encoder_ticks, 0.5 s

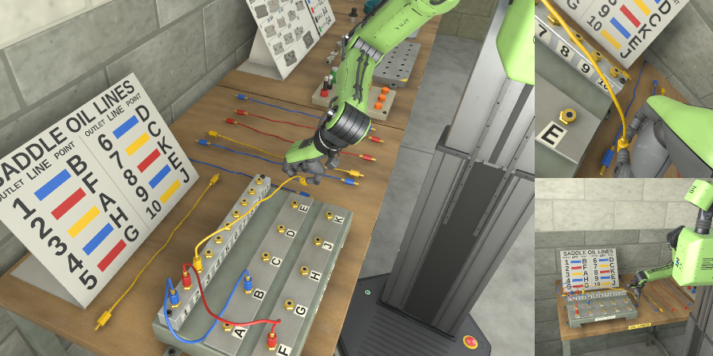R joints -33 34 125 -104 99, 200 -369 56, -17 9 -98, 5 -99 -10, 3, tips 18 34 106, 18 58 108, 6 45 63, -10 42 56. Torso joints 868. Base. Camera 887 -75 706, -66 -38 -65, -52 86 3
1676,2439,3472,867,3179,3,18,34,106,18,58,108,6,45,63,-10,42,56,868,0,0,2048

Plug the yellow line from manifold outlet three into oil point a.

1789,2297,3633,786,2944,0,20,50,96,22,41,96,6,45,63,-10,42,56,868,0,0,2048
